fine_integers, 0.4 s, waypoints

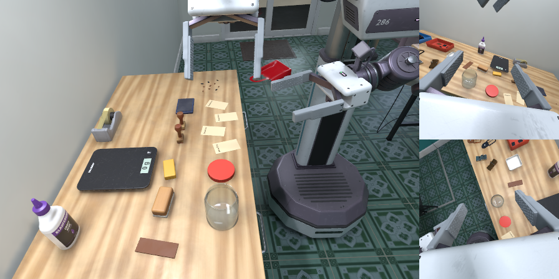R 503 -527 389, 59 -6 -80, -14 -99 -3, 104. L 459 -396 297, 19 -97 -13, -98 -19 -1, 104. Camera 883 -530 591, -73 -6 -68, -1 100 -7
50252,-52684,38884,29552,-2260,9789,10399,45885,-39621,29709,14468,-12113,12837,10400

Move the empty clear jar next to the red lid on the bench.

50390,-53130,38810,29408,-2531,9277,10400,46664,-43131,28849,14401,-11839,12942,10400
